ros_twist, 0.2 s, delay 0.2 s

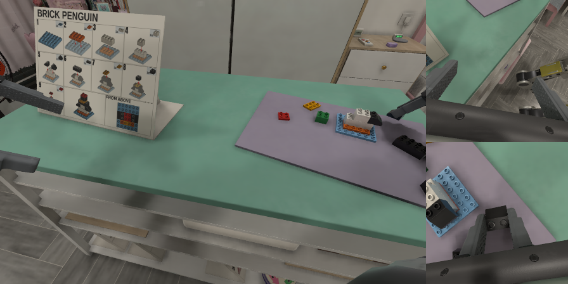R 334 -687 59, 48 10 -87, 21 -98 0, 30. L 413 100 181, -8 -78 -62, -99 16 -7, 110. Base. Camera 117 -34 355, 68 -30 -67, -40 -92 0

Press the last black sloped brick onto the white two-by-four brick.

right_twist: {linear: {x: 0.093, y: 0.206, z: 0.057}, angular: {x: -0.01, y: 0.00, z: 0.67}}
right_gripper: {position: 0.000}
left_twist: {linear: {x: 0.000, y: 0.000, z: 0.000}, angular: {x: 0.00, y: 0.00, z: 0.00}}
left_gripper: {position: 0.110}
cmd_vel: {linear: {x: 0.000, y: 0.000}, angular: {z: 0.00}}
